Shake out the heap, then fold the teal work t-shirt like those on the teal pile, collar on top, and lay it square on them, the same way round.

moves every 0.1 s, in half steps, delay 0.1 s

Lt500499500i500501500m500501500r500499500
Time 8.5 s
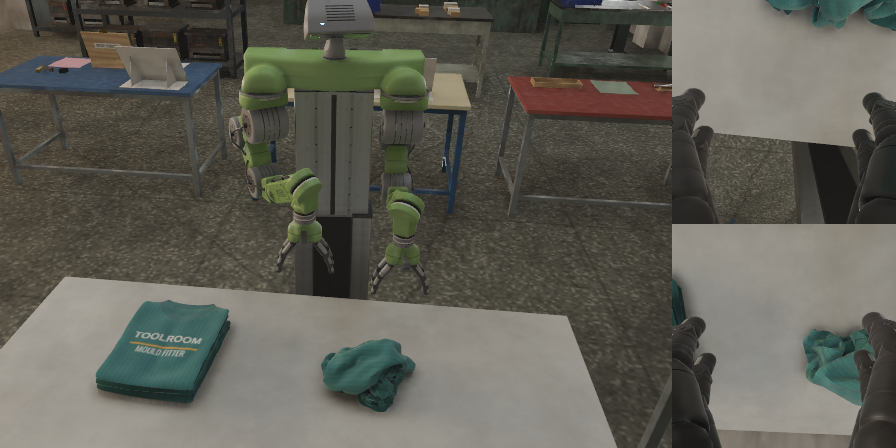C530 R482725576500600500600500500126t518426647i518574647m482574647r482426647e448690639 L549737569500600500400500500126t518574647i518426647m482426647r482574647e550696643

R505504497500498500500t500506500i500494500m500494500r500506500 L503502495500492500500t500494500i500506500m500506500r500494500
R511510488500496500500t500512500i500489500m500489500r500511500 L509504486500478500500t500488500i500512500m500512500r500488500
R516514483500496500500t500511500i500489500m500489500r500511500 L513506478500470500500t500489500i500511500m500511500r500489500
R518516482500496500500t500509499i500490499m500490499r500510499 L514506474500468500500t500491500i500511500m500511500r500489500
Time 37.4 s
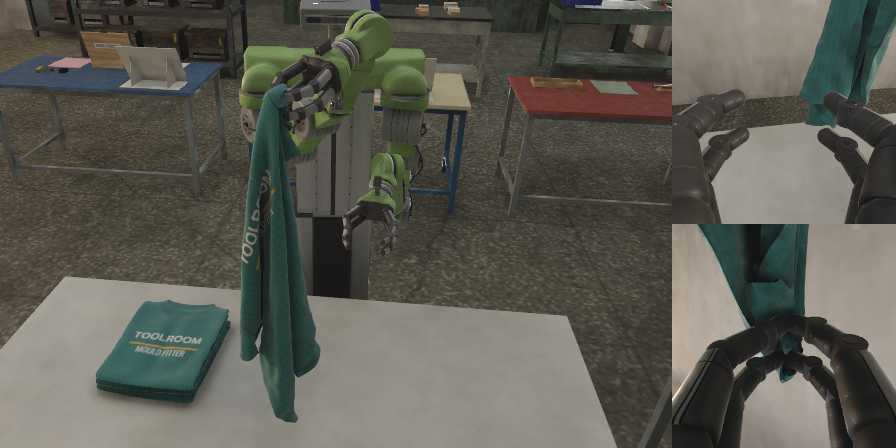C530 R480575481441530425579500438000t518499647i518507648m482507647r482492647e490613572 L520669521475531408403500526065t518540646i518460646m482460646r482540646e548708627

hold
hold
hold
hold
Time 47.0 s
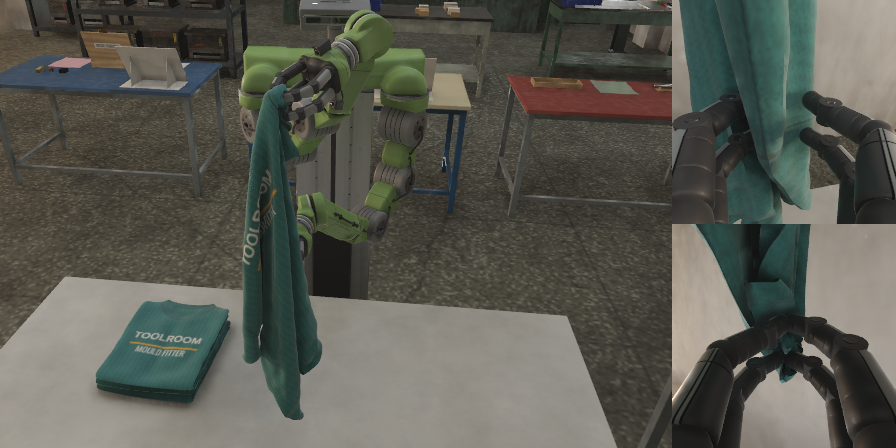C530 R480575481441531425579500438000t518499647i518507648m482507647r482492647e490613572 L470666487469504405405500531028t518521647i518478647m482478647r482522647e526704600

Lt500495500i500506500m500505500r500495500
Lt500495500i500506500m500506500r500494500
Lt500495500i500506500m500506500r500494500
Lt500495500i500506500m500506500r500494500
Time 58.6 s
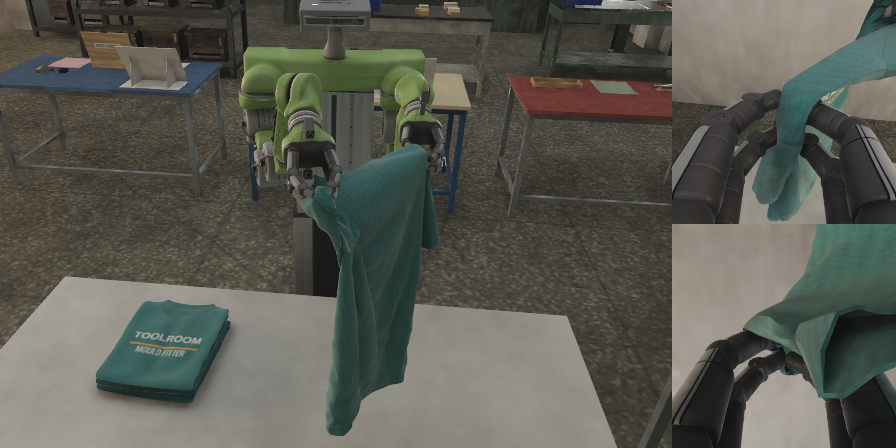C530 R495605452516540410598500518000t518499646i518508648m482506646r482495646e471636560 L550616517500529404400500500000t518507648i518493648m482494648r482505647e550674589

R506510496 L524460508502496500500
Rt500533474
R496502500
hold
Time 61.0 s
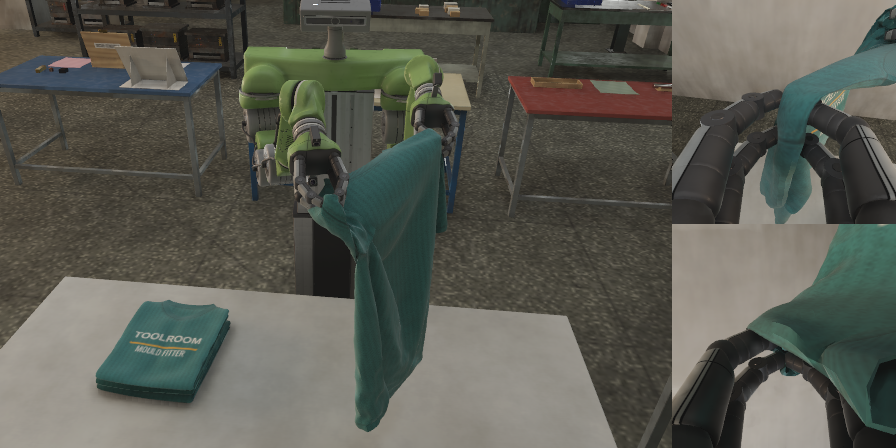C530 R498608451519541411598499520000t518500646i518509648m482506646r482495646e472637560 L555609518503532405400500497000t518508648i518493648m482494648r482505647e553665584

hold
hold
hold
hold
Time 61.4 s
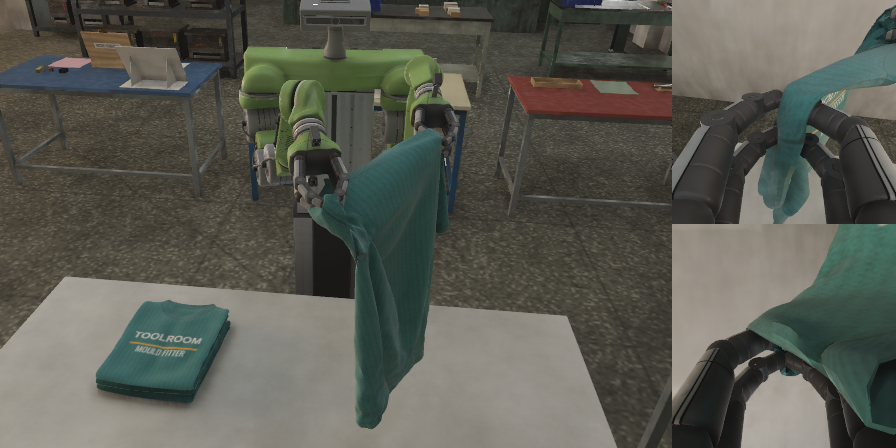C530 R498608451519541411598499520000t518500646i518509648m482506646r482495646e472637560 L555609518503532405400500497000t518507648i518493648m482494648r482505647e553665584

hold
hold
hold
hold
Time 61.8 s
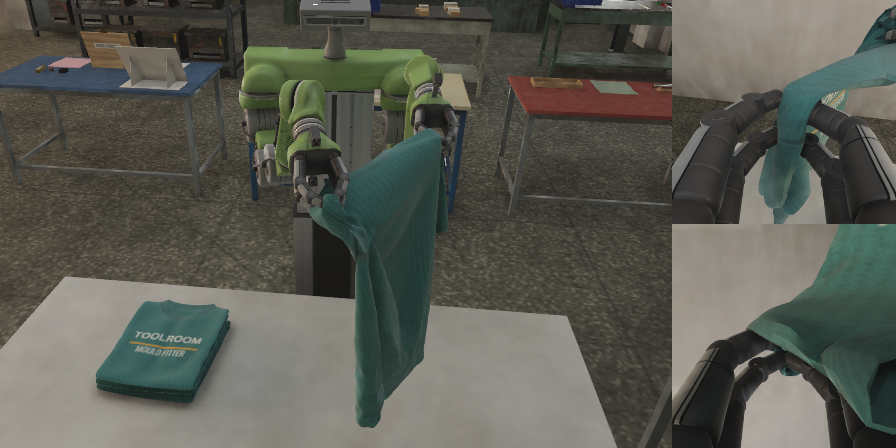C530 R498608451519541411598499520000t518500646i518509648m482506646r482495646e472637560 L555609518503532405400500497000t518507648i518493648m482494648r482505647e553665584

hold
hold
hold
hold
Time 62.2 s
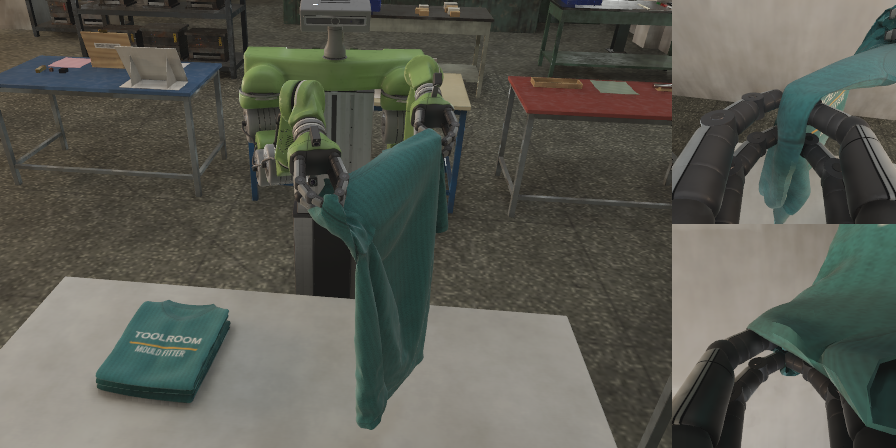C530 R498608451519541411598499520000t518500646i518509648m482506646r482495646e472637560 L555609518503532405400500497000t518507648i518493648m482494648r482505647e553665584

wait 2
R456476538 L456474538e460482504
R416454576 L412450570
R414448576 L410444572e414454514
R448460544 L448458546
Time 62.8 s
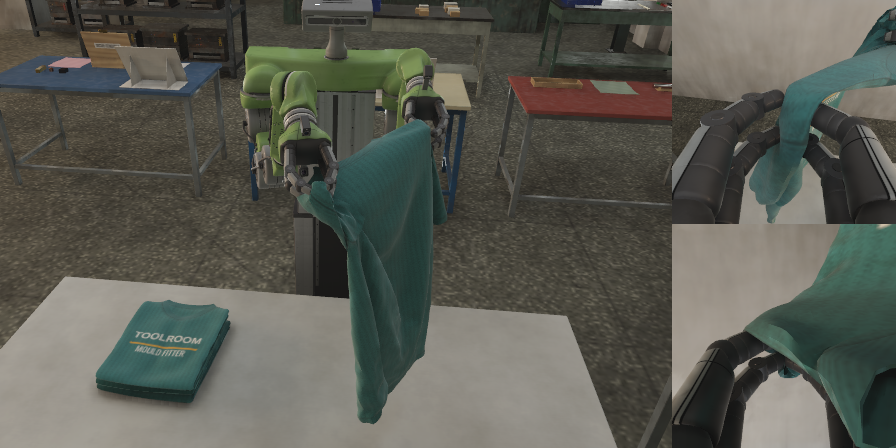C530 R491604458519540410598500520000t518500646i518509648m482506646r482495646e467639561 L548604523503531405400500497000t518507648i518493648m482494648r482505647e545660587

R510504488 L512504492
R578574432 L580574436
R620620400e530524488 L624618402e606616464
R598596424e528510502 L602594426e578590494
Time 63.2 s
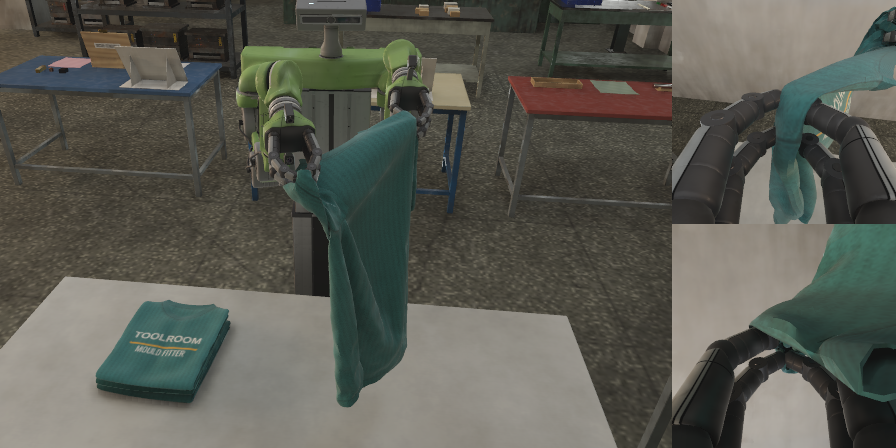C530 R489604458519540411598499521000t518500646i518509648m482506646r482495646e468639561 L545605524503531405400501497000t518507648i518493648m482494648r482505647e545663582

hold
R466468534496500500500e492518490 L468470538
R412426574 L416428578
R388408588 L392408592
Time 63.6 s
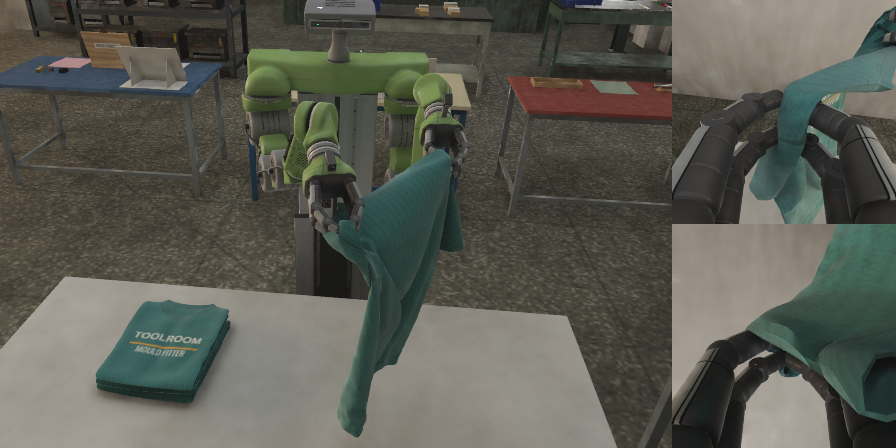C530 R503616448519542411598500521000t518500646i518509648m482506646r482495646e472642561 L559616514503532405400500497000t518507648i518493648m482494648r482505647e554671582

R406420574e474484504 L408418578e420428522
R452446536 L456444540
R508490490e498478502 L512488492
R570556438e526506498 L574556442e514506488
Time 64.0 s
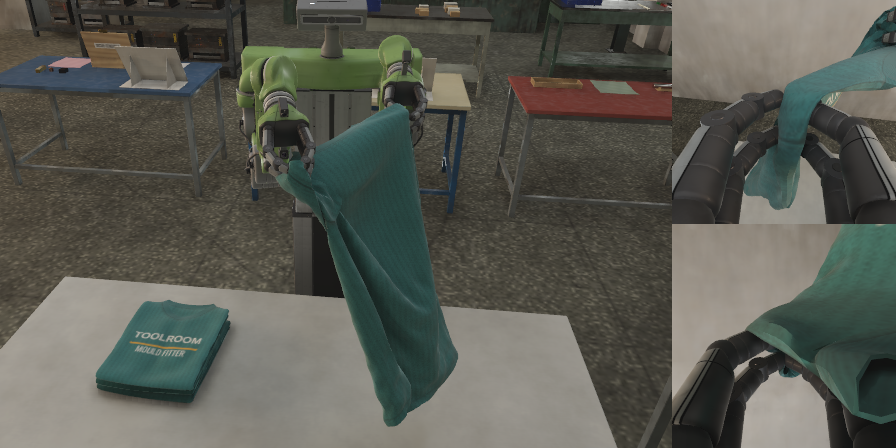C530 R483599465519540410598499521000t518500646i518509648m482506646r482495646e465639561 L539599530503531405400501497000t518507648i518493648m482494648r482505647e539657588

R614608408 L618610410
R602602422 L606604424
R550548466 L556552470
R482488520 L486488522e494498496
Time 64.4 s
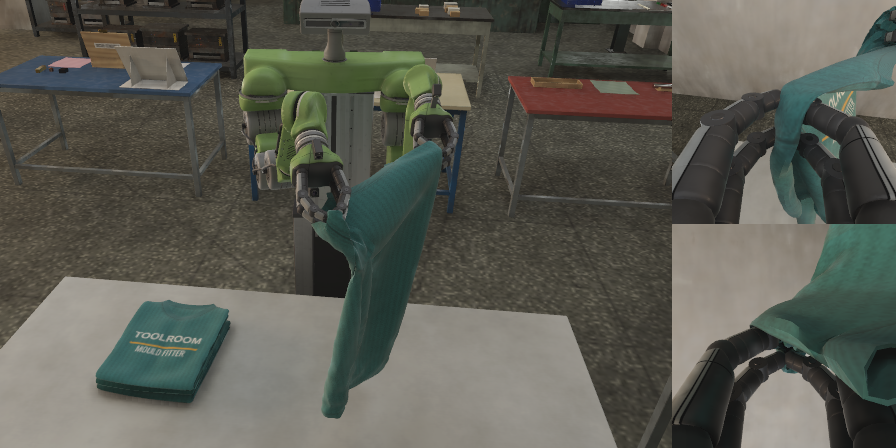C530 R501616448519542411598500521000t518500646i518509648m482506646r482495646e473642559 L558616514503532405400500497000t518507648i518493648m482494648r482505647e554672582

R422436564 L426436566
R392408586 L394410588
R400412580 L402412584
R442438546 L446438550
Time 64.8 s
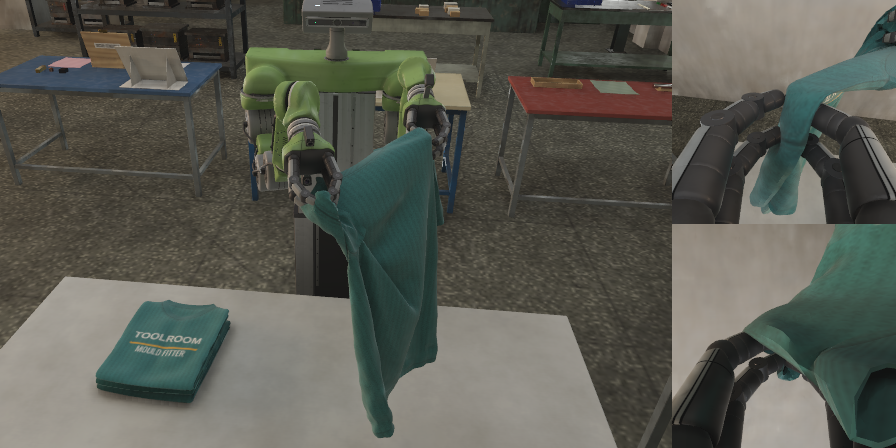C530 R492607457519540411598500521000t518500646i518509648m482506646r482495646e468641561 L548607523503531405400500497000t518507648i518493648m482493648r482505646e546664585

R498480500 L502480504
R564550446 L566548446
R612606408 L614606410
R606608414 L612608418e594604474
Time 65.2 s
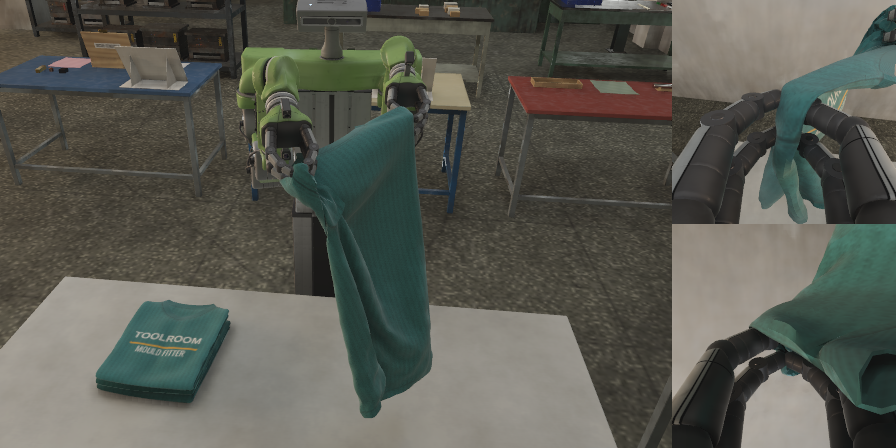C530 R488602460519540411598499521000t518500646i518509648m482506646r482495646e467638561 L544603525503531405400501497000t518507648i518493648m482494648r482505646e543660584

R556556458e522518494 L562558462e550560502
R500494506 L504496508e508506506
R462442536 L466444538
R454432538 L458434540
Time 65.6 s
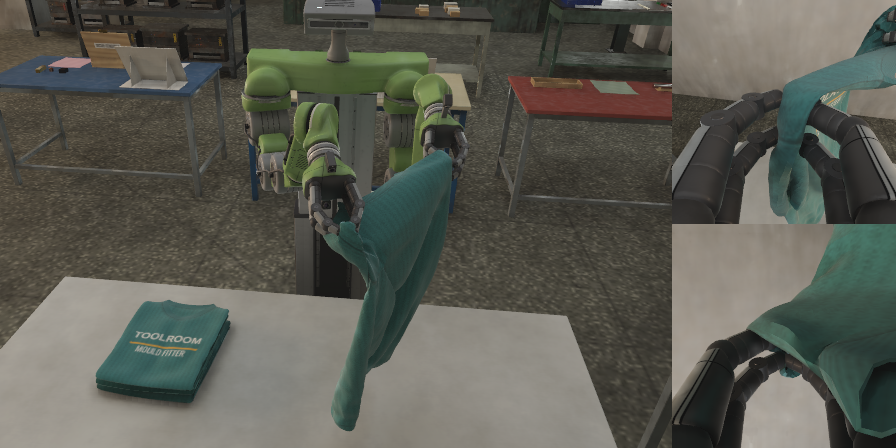C530 R504617447519542411598500521000t518500646i518509648m482506646r482495646e473642560 L560617513503532405400500497000t518507648i518493648m482494648r482505646e555673581

R472462520 L476462522
hold
hold
hold
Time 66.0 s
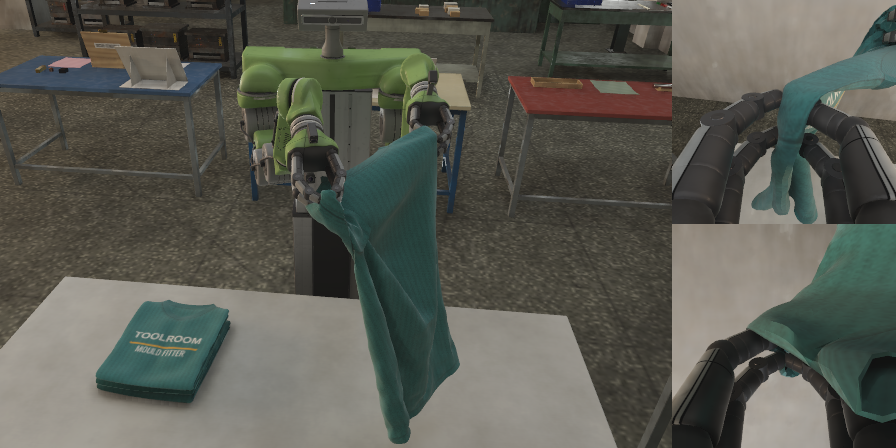C530 R497607453519540411598499521000t518500646i518509648m482506646r482495646e472637560 L553608519503531405400501497000t518507648i518493648m482494648r482505646e552665581

hold
hold
hold
hold
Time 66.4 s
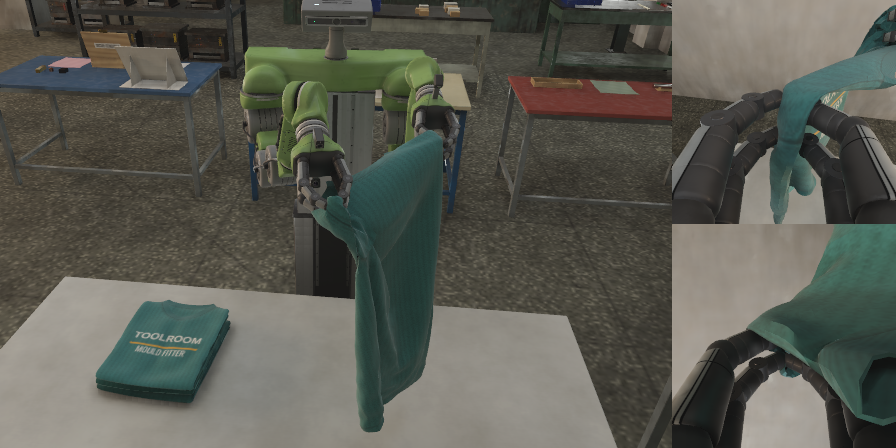C530 R499608451519541411598500521000t518500646i518509648m482506646r482495646e472638560 L555609517503532405400500497000t518507648i518493648m482494648r482505646e552665581

R494498502
hold
hold
hold
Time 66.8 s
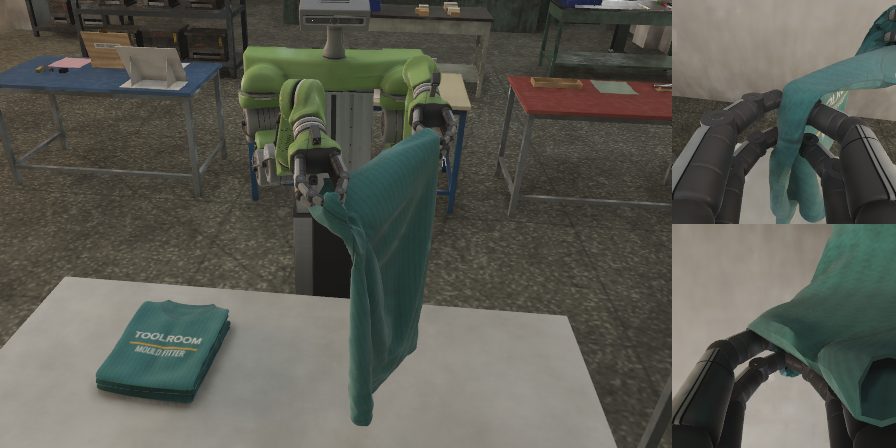C530 R498608452519541411598500521000t518500646i518509648m482506646r482495646e472637560 L554608518503531405400500497000t518507648i518493648m482494648r482505646e552665581

hold
hold
hold
hold
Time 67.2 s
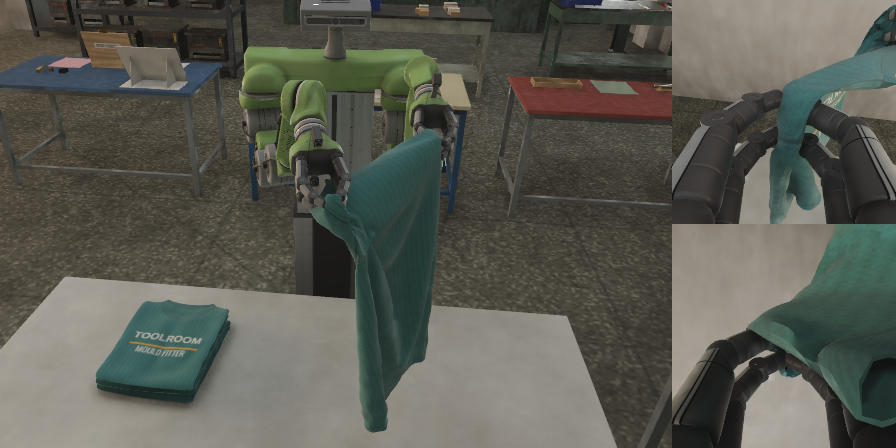C530 R499608451519541411598500521000t518500646i518509648m482506646r482495646e472637560 L555608517503531405400500497000t518507648i518493648m482494648r482505646e552665581

hold
hold
hold
hold
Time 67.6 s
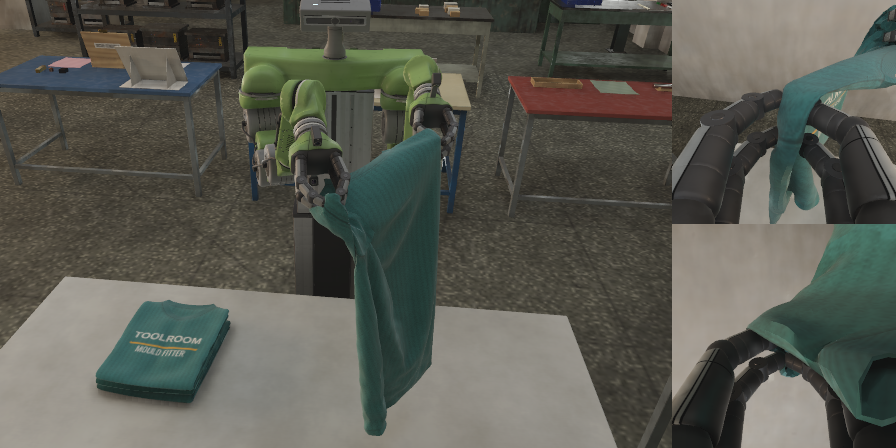C530 R499608451519541411598500521000t518500646i518509648m482506646r482495646e472637560 L555608517503531405400500497000t518507648i518493648m482494648r482505646e552665581

hold
hold
hold
hold
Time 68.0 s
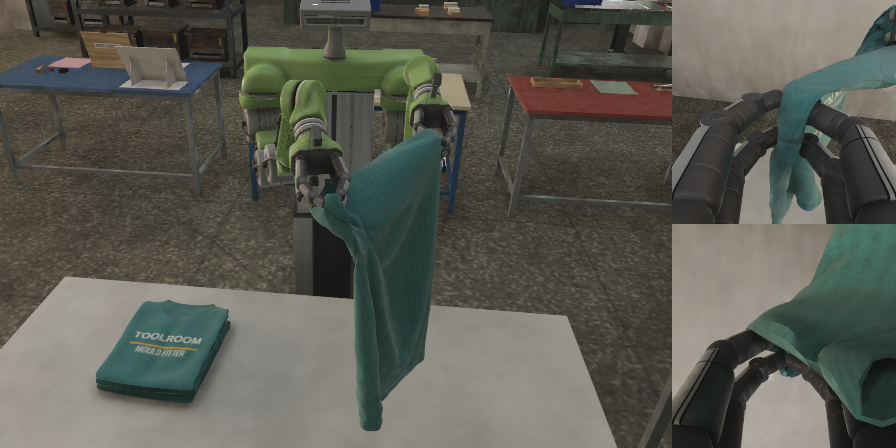C530 R499608451519541411598500521000t518500646i518509648m482506646r482495646e472637560 L555608517503531405400500497000t518507648i518493648m482494648r482505646e552665581

hold
hold
hold
hold
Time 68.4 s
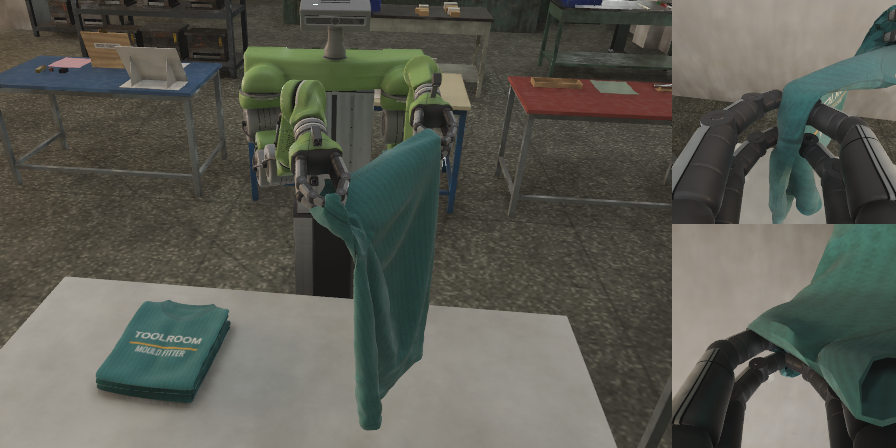C530 R499608451519541411598500521000t518500646i518509648m482506646r482495646e472637560 L555608517503531405400500497000t518507648i518493648m482494648r482505646e552665581

hold
hold
hold
hold
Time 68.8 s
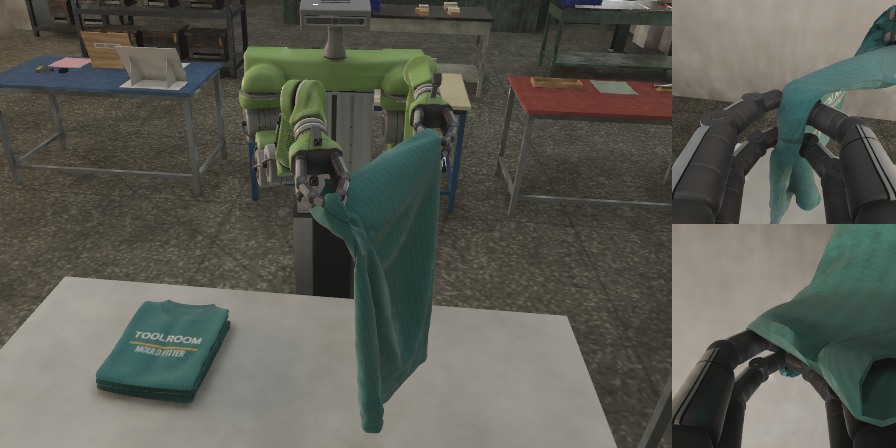C530 R499608451519541411598500521000t518500646i518509648m482506646r482495646e472637560 L555608517503531405400500497000t518507648i518493648m482494648r482505646e552665581

hold
hold
hold
hold
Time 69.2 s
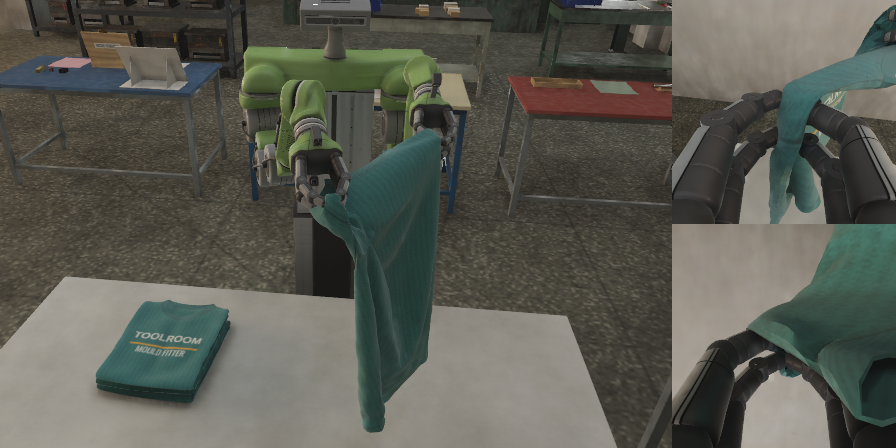C530 R499608451519541411598500521000t518500646i518509648m482506646r482495646e472637560 L555608517503531405400500497000t518507648i518493648m482494648r482505646e552665581

hold
hold
hold
hold
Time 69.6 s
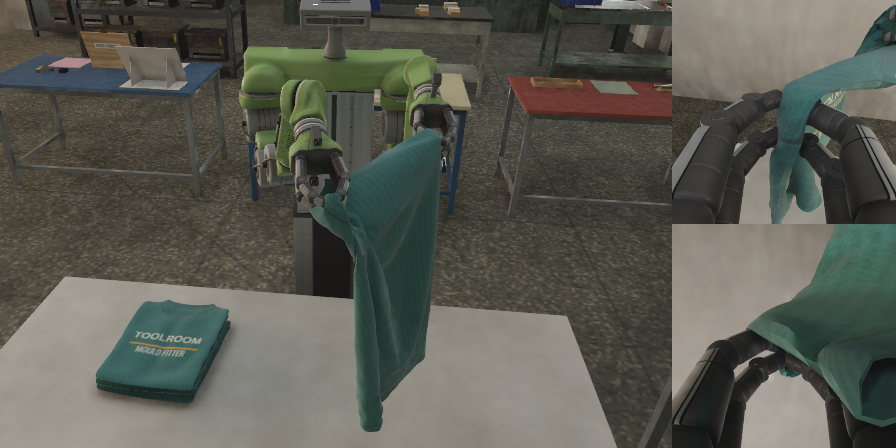C530 R499608451519541411598500521000t518500646i518509648m482506646r482495646e472637560 L555608517503531405400500497000t518507648i518493648m482494648r482505646e552665581

hold
B500501503
B500502512
B500504526
B500507540
B500509552
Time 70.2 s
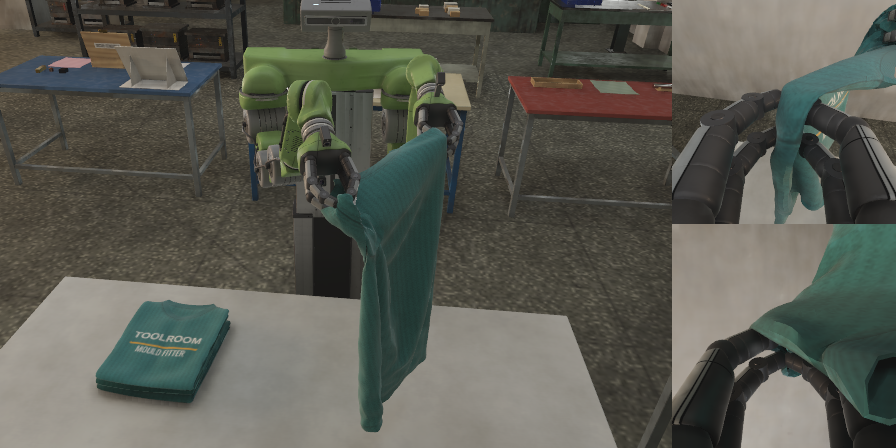C530 R506608451522541411597499524000t518500646i518509648m482506646r482495646e476637559 L559608519506531405400501493000t518507648i518493648m482494648r482505646e556665583

B500511562
B500512570
B500513574
B500513577
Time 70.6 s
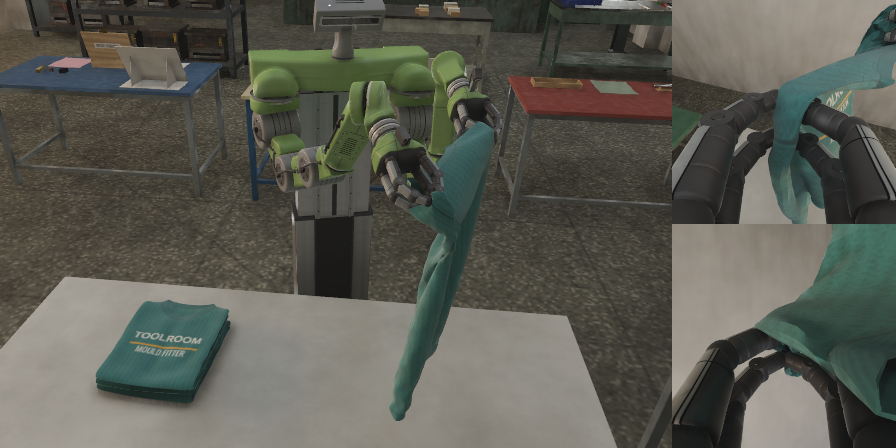C530 R546608455537541417591500541000t518500646i518509648m482506646r482495646e497637556 L587609532523532408403500476000t518507648i518492648m482493648r482504646e571665594

B500513576
B500512572
B500512566
Lt500463473 B500510558
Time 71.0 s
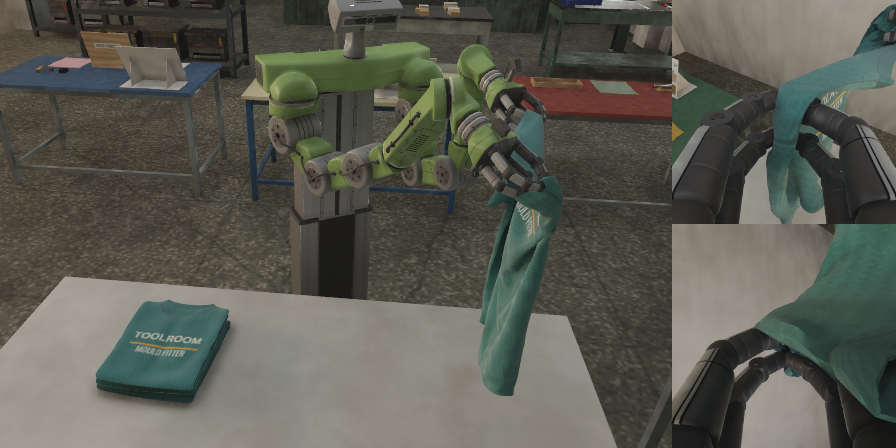C530 R594608471555541427580500560000t518500646i518509648m482506646r482495646e524637558 L617609554542531415410500456000t518507647i518492648m482493648r482504646e588665611

B500508548
B500506535
B501504521
hold
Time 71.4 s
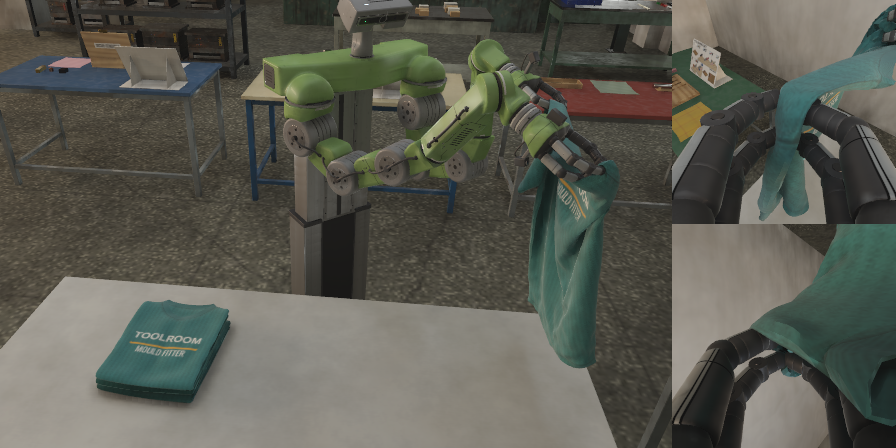C530 R623608487565541436571500571000t518500646i518509648m482506646r482495646e541637563 L634609573554531422418500443000t518507647i518492649m482493648r482504646e597665624

hold
hold
hold
hold
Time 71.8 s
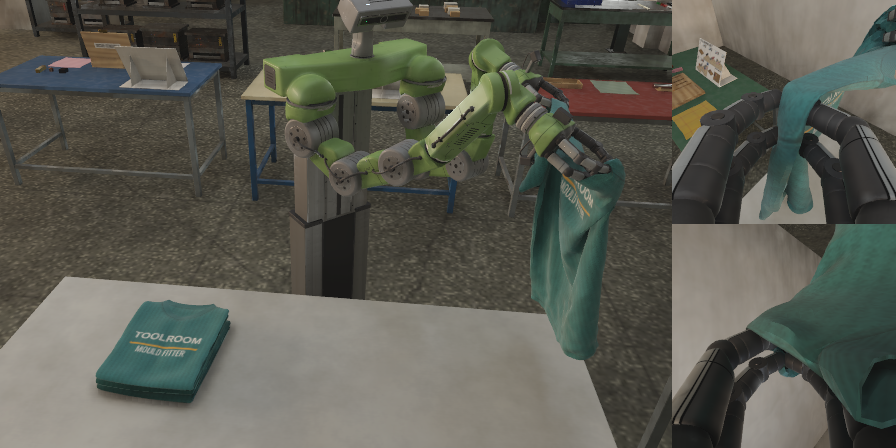C530 R625608488566541437570500572000t518500646i518509648m482506646r482495646e543637563 L635608573555531423419500442000t518507647i518492649m482493648r482504646e598665625

hold
R499498504 L499498504500500500500
hold
hold
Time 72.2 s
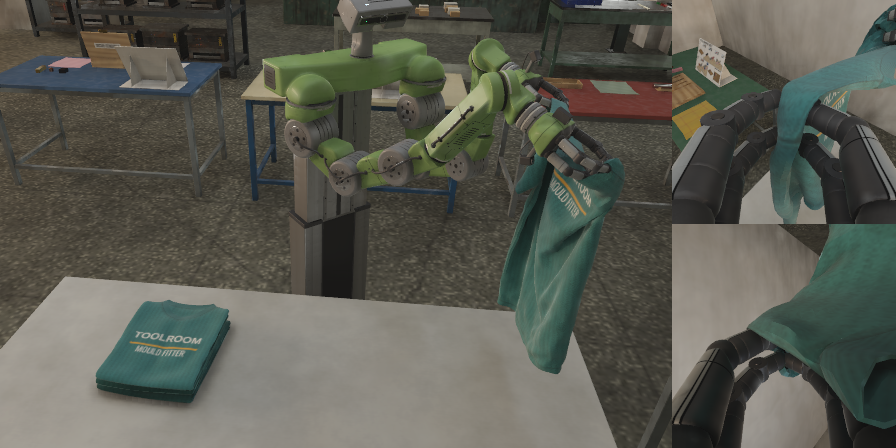C530 R626608488566541436570500572000t518500646i518509648m482506646r482495646e543637563 L635608574555532423419500442000t518507647i518492649m482493648r482504646e598665625

hold
hold
hold
hold
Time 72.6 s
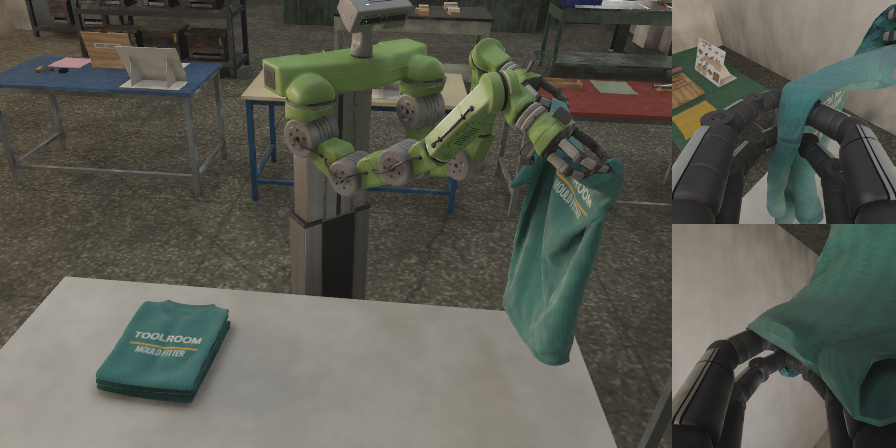C530 R625608488566541437570500572000t518500646i518509648m482506646r482495646e543637563 L635608573555532423418500442000t518507647i518492649m482493648r482504646e598665625

hold
hold
hold
hold
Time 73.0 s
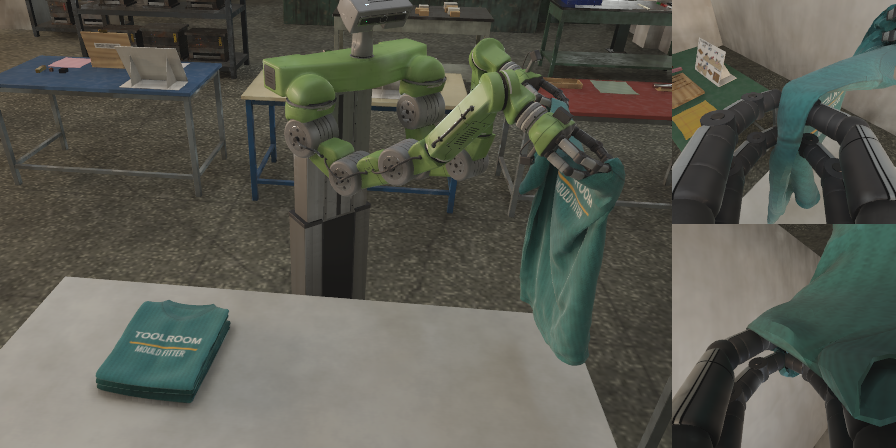C530 R626608488566541436570500572000t518500646i518509648m482506646r482495646e543637563 L635608574555532423418500442000t518507647i518492649m482493648r482504646e598665625

hold
hold
hold
hold
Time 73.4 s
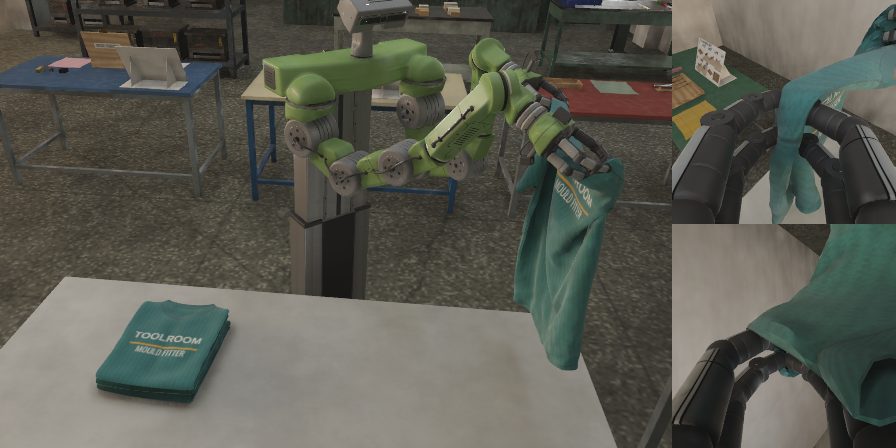C530 R625608488566541437570500572000t518500646i518509648m482506646r482495646e543637563 L635608574555532423418500442000t518507647i518492649m482493648r482504646e598665625

hold
hold
hold
hold
